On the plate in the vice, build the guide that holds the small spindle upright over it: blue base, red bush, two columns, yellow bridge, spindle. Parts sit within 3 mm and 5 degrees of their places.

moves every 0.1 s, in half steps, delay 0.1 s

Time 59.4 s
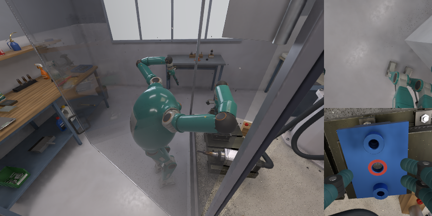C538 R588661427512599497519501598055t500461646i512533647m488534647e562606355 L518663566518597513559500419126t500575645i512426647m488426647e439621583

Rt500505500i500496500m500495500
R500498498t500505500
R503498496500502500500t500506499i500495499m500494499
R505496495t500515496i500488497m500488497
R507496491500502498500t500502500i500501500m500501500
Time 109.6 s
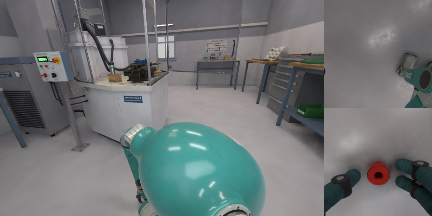C521 R454761420500600500589500454041t500471645i512528647m488529646e436633438 L518618227516599503424511564126t500575645i512426647m488426647e579538234

Rt500511500i500488500m500488500
Rt500502500i500498500m500499500
Rt500503498i500497498m500499499
Rt500506497i500495497m500498498
hold
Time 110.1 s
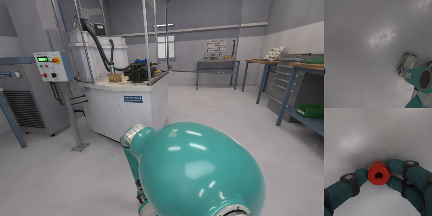C521 R454761420500600500589500454021t500480646i512519647m488518646e436633438 L518618227516599503424511564126t500575645i512426647m488426647e579538234

Rt500507498i500493498m500496499
hold
Rt500505499i500494499m500498500
Rt500504499i500495499
hold
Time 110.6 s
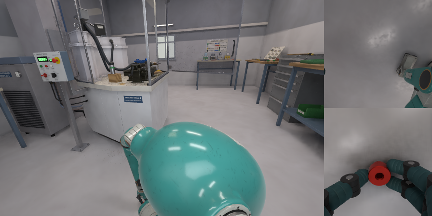C521 R454761420500600500589500454019t500482645i512518646m488517646e436633438 L518618227516599503424511564126t500575645i512426647m488426647e579538234

R500500502
hold
hold
hold
R500490500
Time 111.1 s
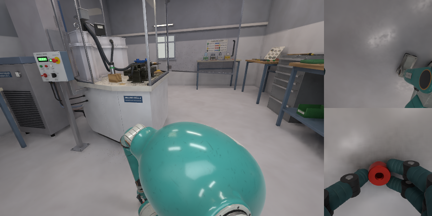C521 R454761421500600500589500454019t500481645i512518647m488517646e436633438 L518618227516599503424511564126t500575645i512426647m488426647e579538234

R498482500
R498472502
R500468502
R500478500
R500492500t500505498i500494498m500497499
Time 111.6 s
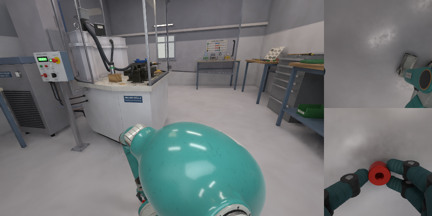C521 R454756421500600500589500454019t500481645i512518647m488517646e434628440 L518618227516599503424511564126t500575645i512426647m488426647e579538234

Rt500506498i500493498
hold
R494500498m500496499
R469496490t500507498
R437492480500502500500i500493498
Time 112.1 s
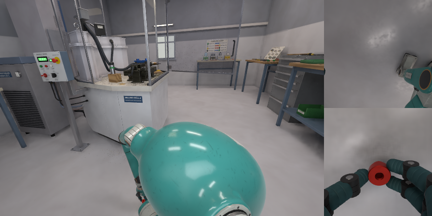C521 R453755420500600500589500454019t500481645i512518647m488516646e434627440 L518618227516599503424511564126t500575645i512426647m488426647e579538234

R416488470
R408484466500504500500
R402478462500504500500
R403472458500504498500
R407466452500506500500
